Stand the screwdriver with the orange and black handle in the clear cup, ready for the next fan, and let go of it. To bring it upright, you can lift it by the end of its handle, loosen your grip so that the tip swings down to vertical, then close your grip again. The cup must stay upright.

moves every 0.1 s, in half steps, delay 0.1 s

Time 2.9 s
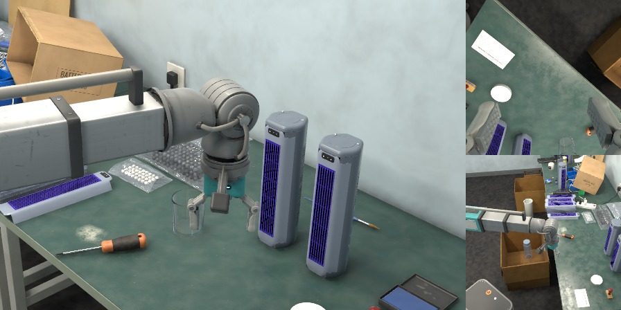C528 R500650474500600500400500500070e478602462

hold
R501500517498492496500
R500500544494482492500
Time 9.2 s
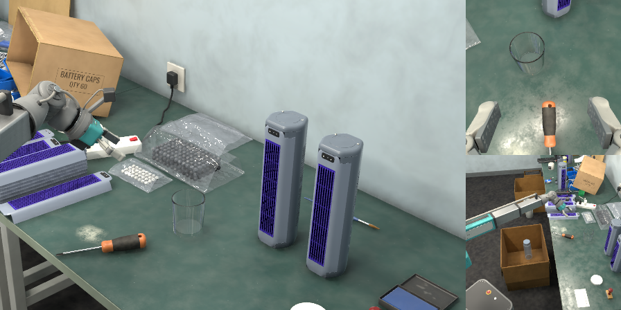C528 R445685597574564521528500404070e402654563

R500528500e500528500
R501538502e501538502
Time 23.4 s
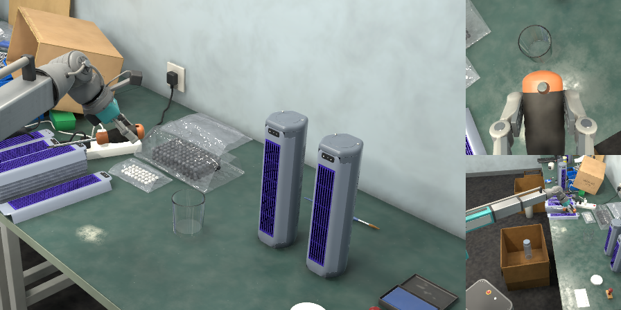C528 R450674598556579525527511404031e415636562

hold
R500502500500500500509
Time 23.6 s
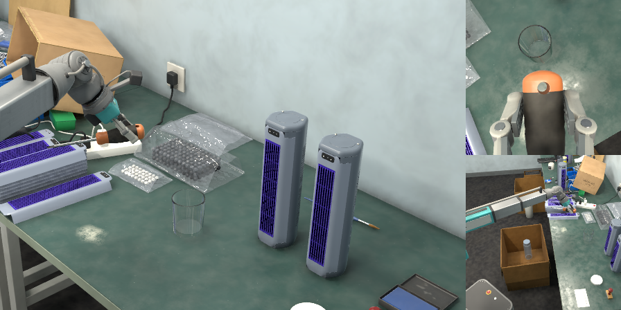C528 R450674598556579525527511404031e415636562

hold
R500500500
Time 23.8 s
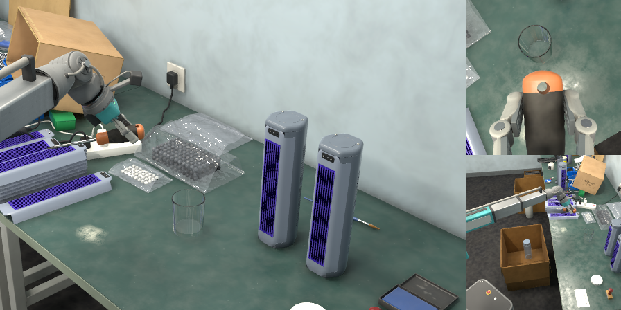C528 R450674598556579525527511404031e415636562

hold
hold
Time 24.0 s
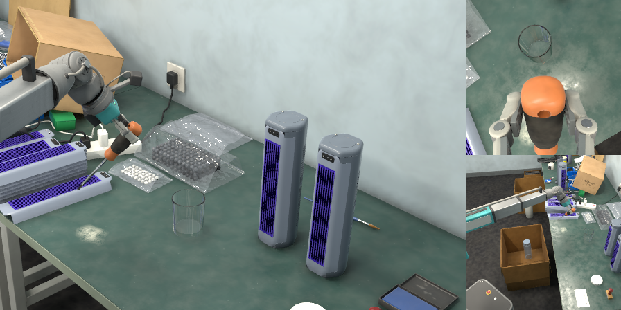C528 R450675598556579525527511404032e415636562

hold
hold
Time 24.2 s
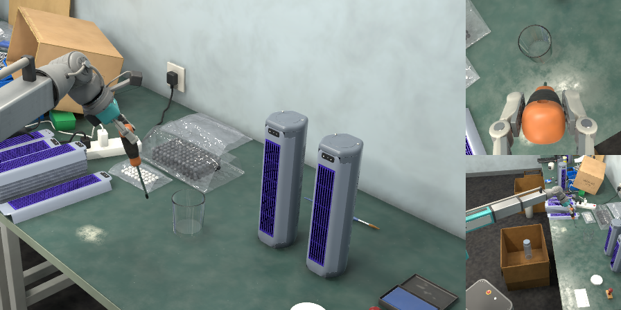C528 R450675598556579525527511404032e415636562

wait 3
R499498498500500500490
hold
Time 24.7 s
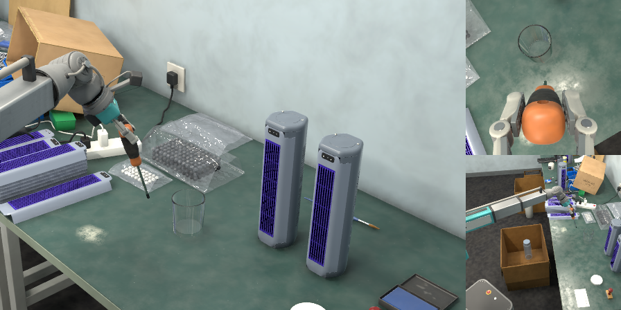C528 R450675598556579525527510404032e415636562

R500498500
hold
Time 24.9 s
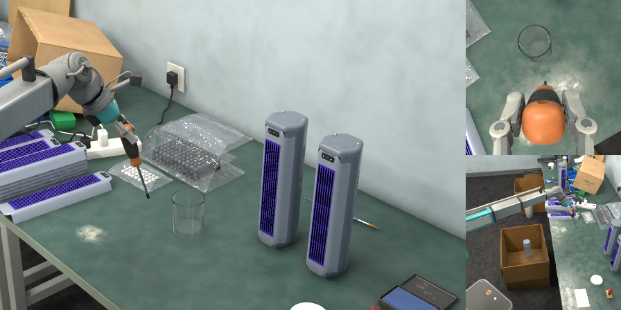C528 R450675598556579525527510404032e415636562

hold
hold
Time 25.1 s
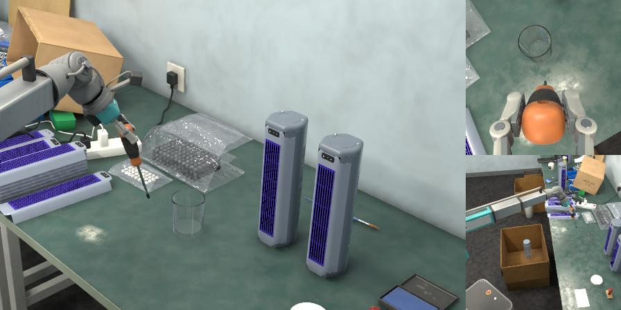C528 R450675598556579525527510404031e415636562

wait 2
R517504503503496507500
R538510507507494515500
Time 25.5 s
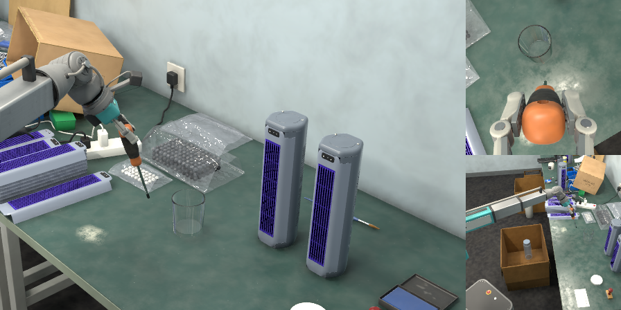C528 R450675598556579525527510404031e415636562

R560512510513492523500
R572512514516490526500
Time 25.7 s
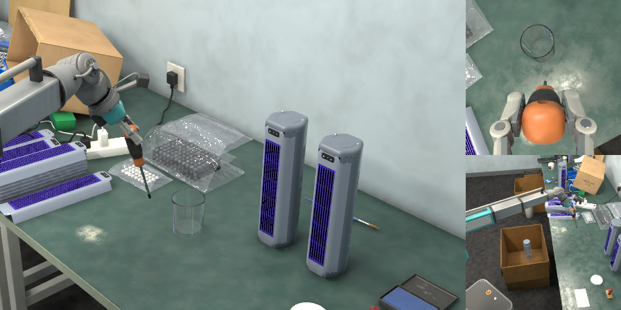C528 R454676599552581528529514405031e420636562

R580506512519490527500
R585500512522490525500
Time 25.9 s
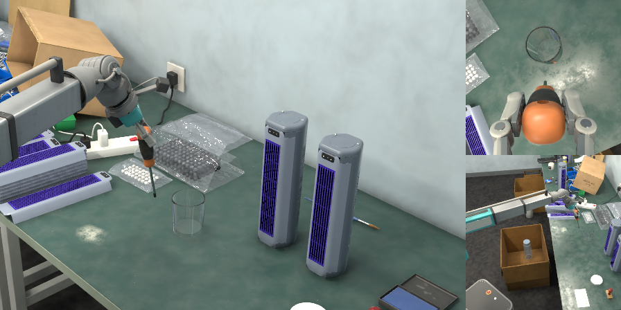C528 R462677600543584534530522407031e431636561

R587494509527492521500
R588488504528494518500
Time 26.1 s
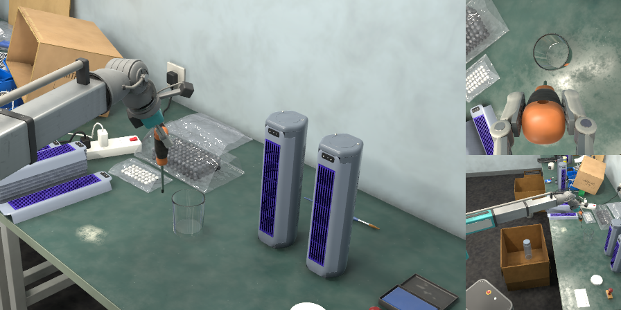C528 R471677602533585542531532411031e443636560

R573486502522496514500
R555486501518496510500
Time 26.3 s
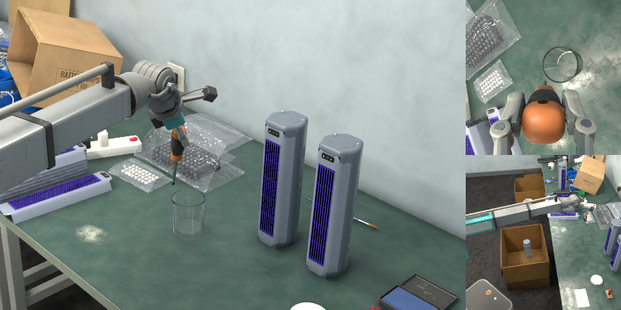C528 R480676603526582551530543415031e455636557

R529492500
hold
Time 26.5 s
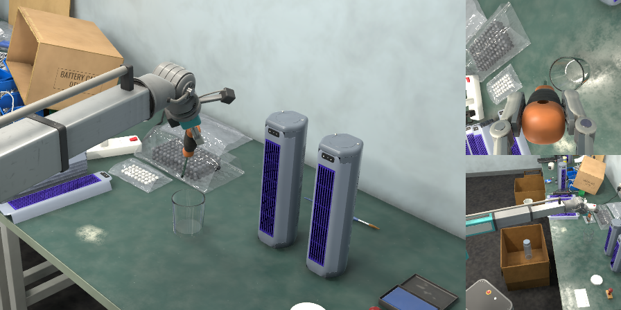C528 R486675603522579557530550419031e462636555

hold
hold
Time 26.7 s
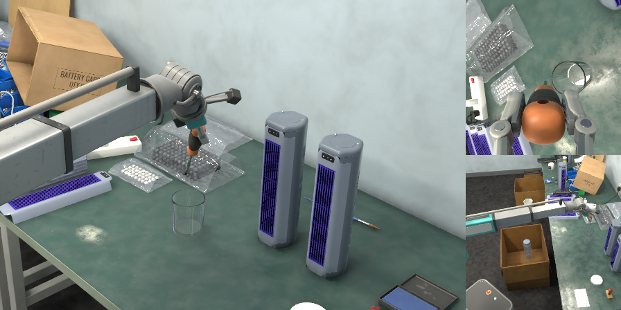C528 R488674603521579558530551419031e464636554

hold
hold
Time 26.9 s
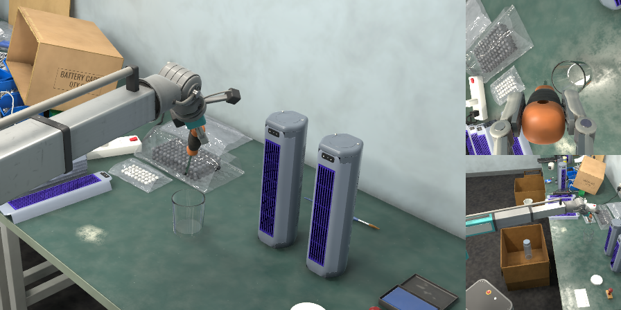C528 R487675603521579558530551419031e463636554

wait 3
R500502500
R500512500e499514498
R499528498e499528498
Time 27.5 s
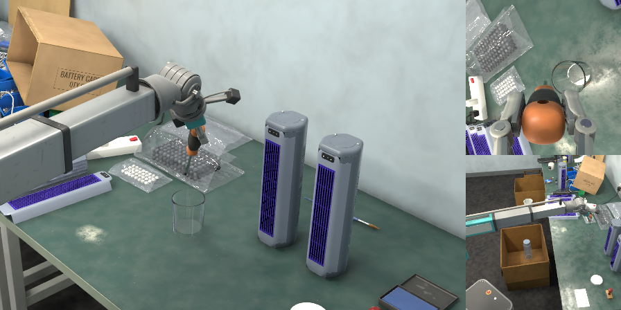C528 R487675603521579558530551419031e463636554

R499542498e500540500
R500552500e502546504
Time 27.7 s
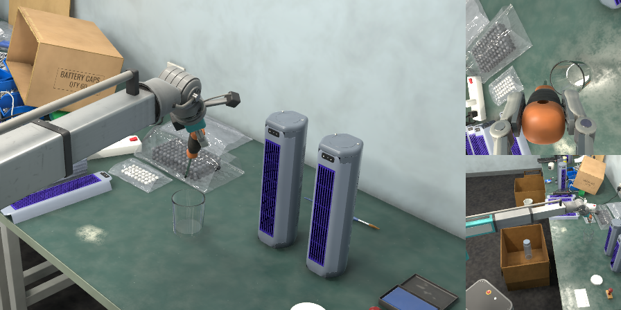C528 R487677603521579558530551419031e463639554

R500558500e502546505
R500556500503500501500e502544504
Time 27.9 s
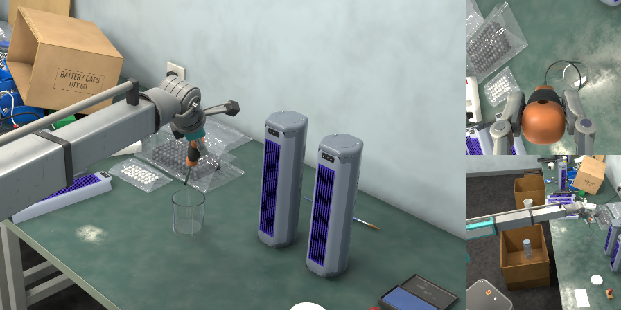C528 R487683603521579557529551419031e463644554

R500552500e500544500
R500554500e500544500
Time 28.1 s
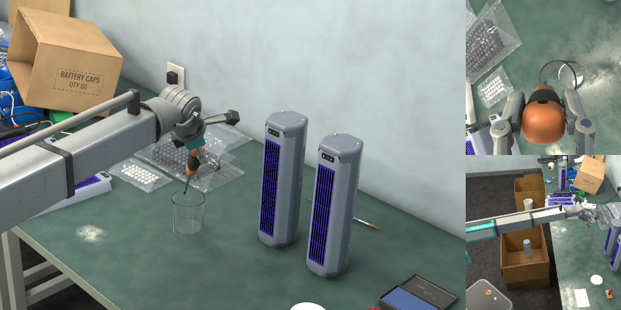C528 R487688603521580556529550418031e464649555

R500552500e498544501
R500552500e498544501
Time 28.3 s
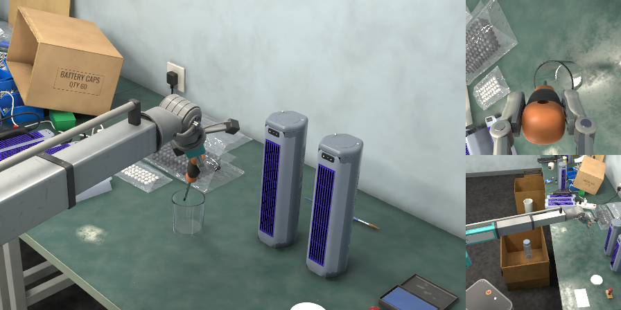C528 R487693603520580556529550418031e464654555

R499552498e498544501
R499546498e498544496
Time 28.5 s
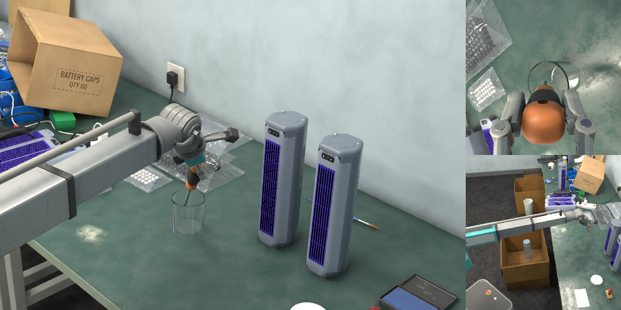C528 R487698603521580557529550419031e464659555

R500534500e498540495
R500518500e498522496
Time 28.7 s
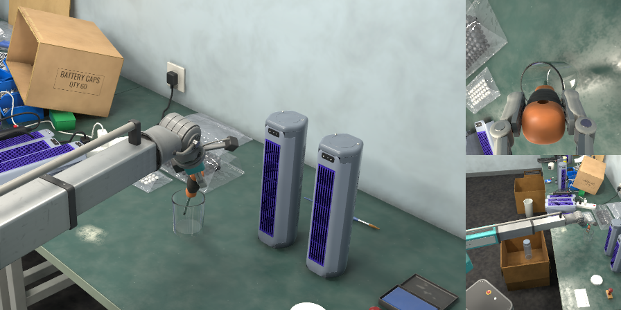C528 R487703603521580557529551419031e464664554

hold
hold
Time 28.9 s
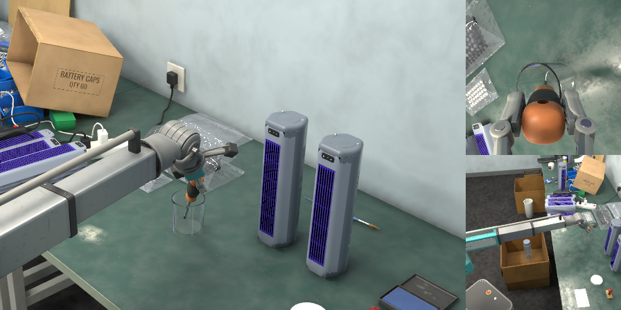C528 R487705603521579558529552419031e464667554

hold
hold
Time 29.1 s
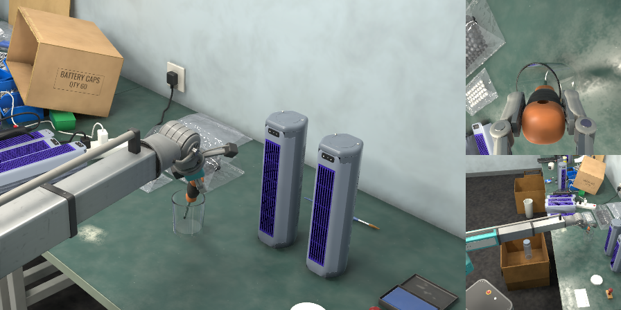C528 R487705603521579558529552419031e464667554

R500500500500500500539
hold
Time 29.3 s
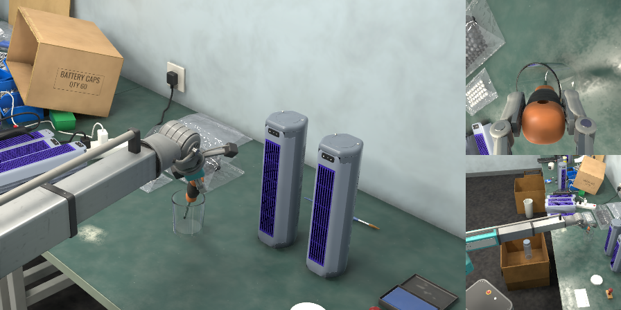C528 R487705603521579558529551419031e464667554

hold
hold
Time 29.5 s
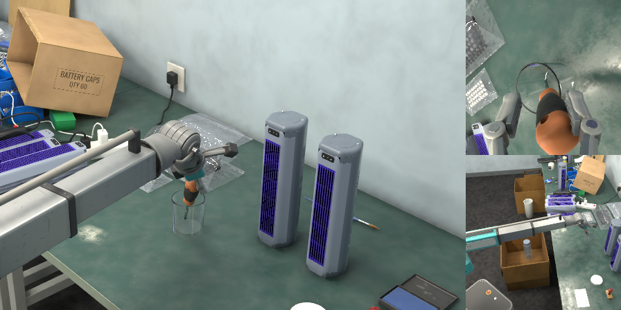C528 R487705603521579558529551419041e464667554

hold
hold
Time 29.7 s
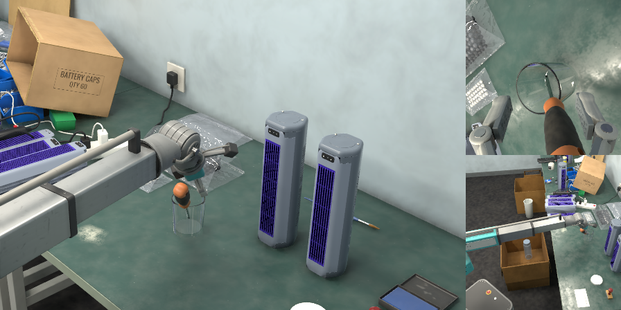C528 R487705603521579558529551419053e464667554

hold
hold
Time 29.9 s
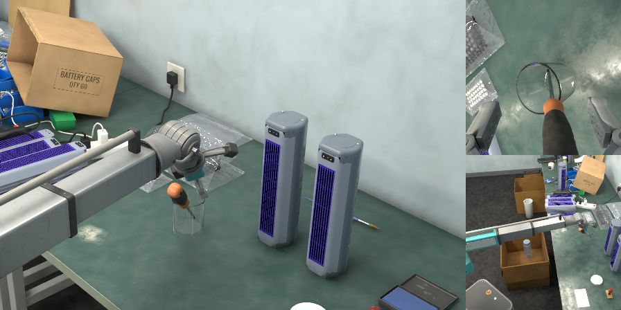C528 R487705603521579558529551419070e464667554

R493500494
R473498484
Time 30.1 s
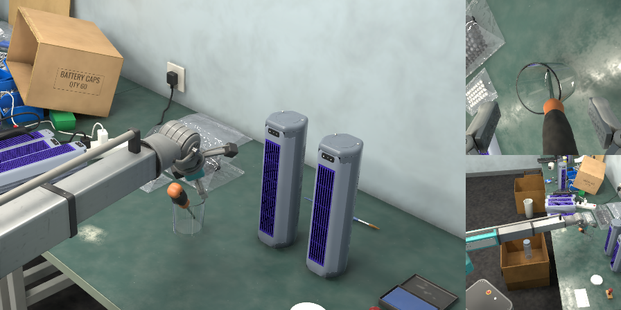C528 R487705603521579558529551419070e464667554

R450498472
R431498463
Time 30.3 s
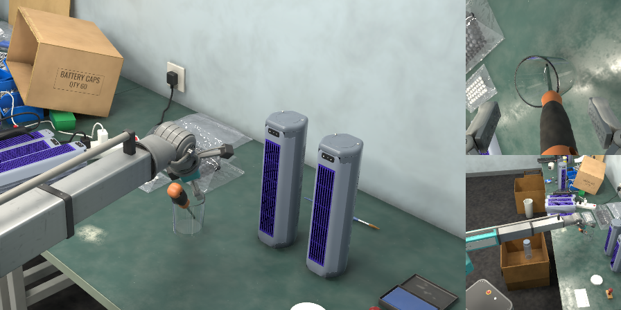C528 R484705601521579558529552419070e461667553

R421500457
R418500454
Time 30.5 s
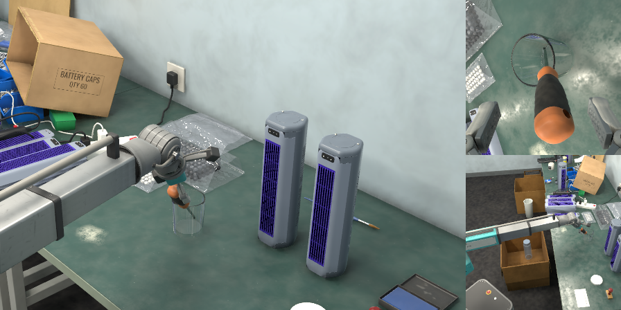C528 R476705597521579558529552420070e454667548

R423500456
R439500466
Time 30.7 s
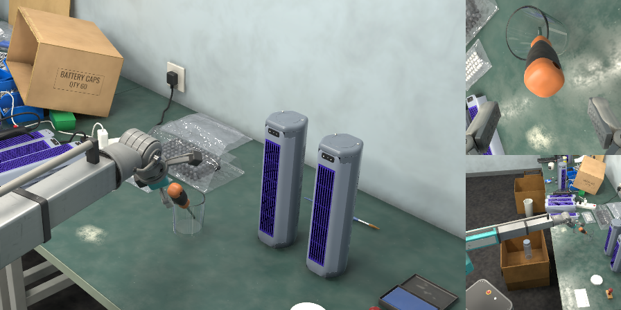C528 R467705591521579558529552419070e446667543

R460500479
R481500491
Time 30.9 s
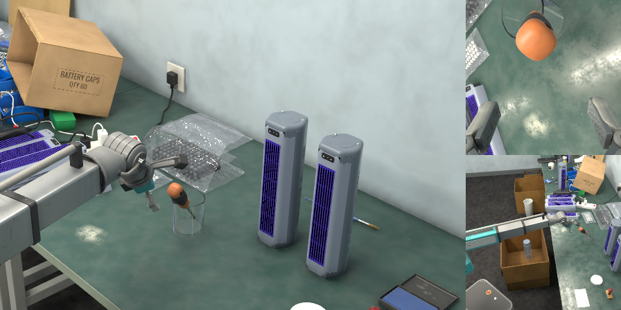C528 R461705588521579558529552419070e440667539

hold
hold
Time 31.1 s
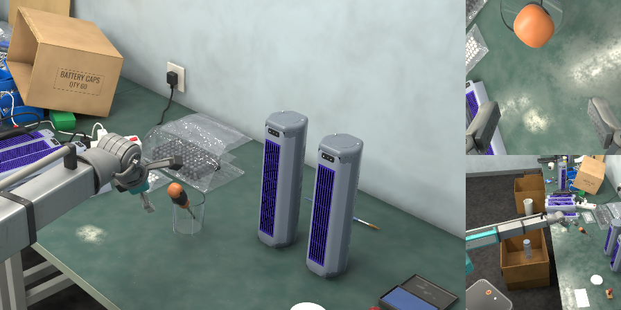C528 R460705587521579558529552419070e437667537

hold
hold
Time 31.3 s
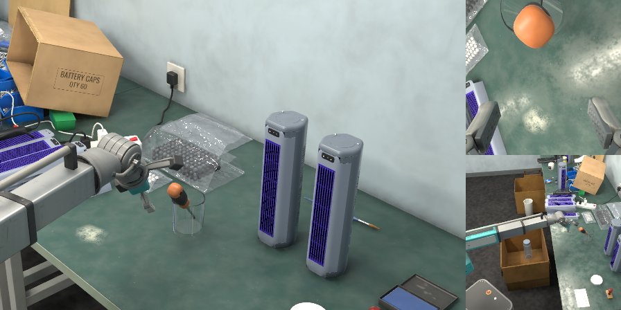C528 R460705587521579558529552419070e437667537

hold
hold
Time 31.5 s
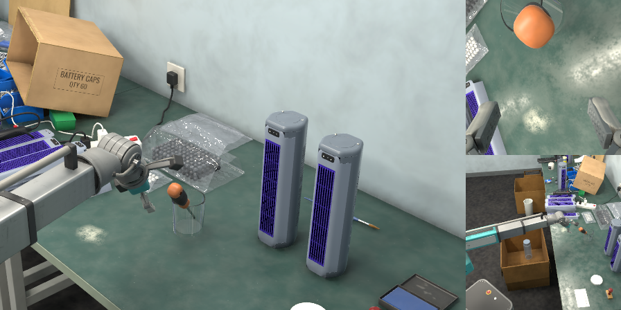C528 R460705587521579558529552419070e437667537

hold
hold
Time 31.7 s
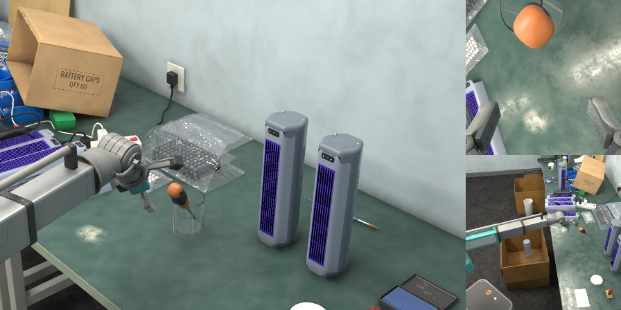C528 R460705587521579558529552419070e437667537

hold
hold
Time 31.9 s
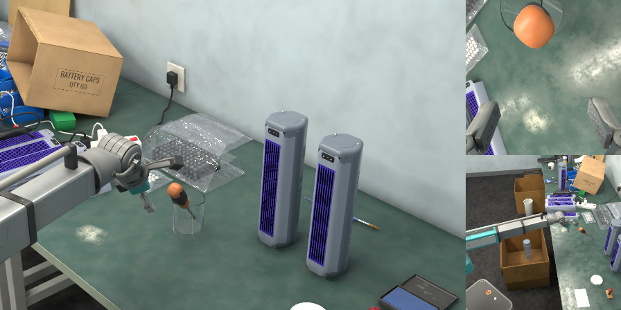C528 R460705587521579558529552419070e437667537

done
